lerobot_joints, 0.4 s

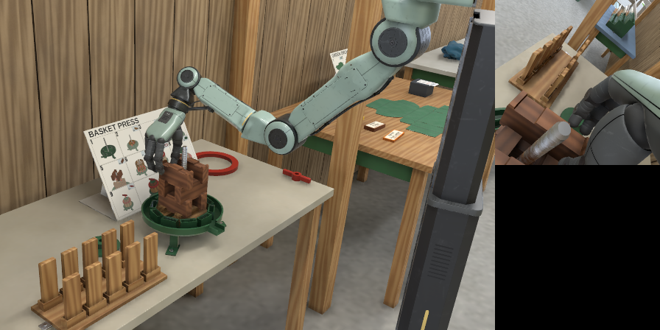R joints 11 35 75 38 -104 -74, 680 15 225, -1 1 -100, 26 97 0, 42, tips 19 25 149, 30 86 150, 8 87 150, -13 48 79. Torso joints 748. Base. Camera -31 1373 930, 29 -86 -41, -93 -35 8
{"j1.pos": 10.6, "j2.pos": 35.1, "j3.pos": 74.9, "j4.pos": 38.4, "j5.pos": -103.7, "j6.pos": -73.6, "grip.pos": 37, "thumb_x.pos": 19.3, "thumb_y.pos": 25.3, "thumb_z.pos": 149.0, "index_x.pos": 30.4, "index_y.pos": 86.2, "index_z.pos": 149.7, "middle_x.pos": 7.9, "middle_y.pos": 86.8, "middle_z.pos": 150.0, "ring_x.pos": -13.3, "ring_y.pos": 48.4, "ring_z.pos": 79.4, "t1.pos": 748.5, "forward.pos": 0.0, "left.pos": 0.0, "turn_left.pos": 0.0}

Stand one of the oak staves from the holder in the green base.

{"j1.pos": 10.6, "j2.pos": 36.8, "j3.pos": 78.4, "j4.pos": 39.3, "j5.pos": -107.7, "j6.pos": -70.3, "grip.pos": 36, "thumb_x.pos": 19.4, "thumb_y.pos": 25.4, "thumb_z.pos": 149.0, "index_x.pos": 30.3, "index_y.pos": 86.3, "index_z.pos": 149.7, "middle_x.pos": 7.9, "middle_y.pos": 86.6, "middle_z.pos": 149.9, "ring_x.pos": -13.3, "ring_y.pos": 48.4, "ring_z.pos": 79.6, "t1.pos": 748.4, "forward.pos": -0.1, "left.pos": 0.0, "turn_left.pos": 0.0}
